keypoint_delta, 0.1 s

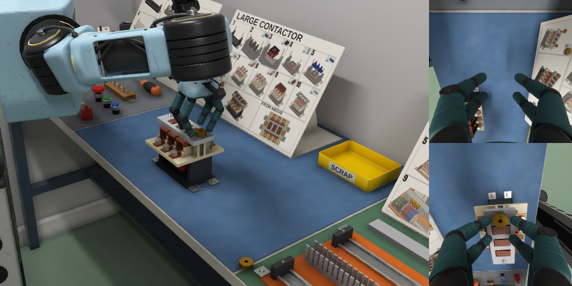R -27 539 1106, -5 100 7, -84 0 -55, 31, tips 18 -23 131, 19 24 131, -19 23 131, -19 -23 131. L -63 519 1369, 0 100 0, 81 0 59, 45, tips 19 31 131, 19 -30 131, -19 -30 131, -19 30 131. Base. Camera 681, 1 47 88, 100 -3 0

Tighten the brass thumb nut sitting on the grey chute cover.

R497500496463501506519501473t500499500i500500500m500500500r500500500 L500500500496500498504500503t500500500i500500500m500500500r500500500 B500500500
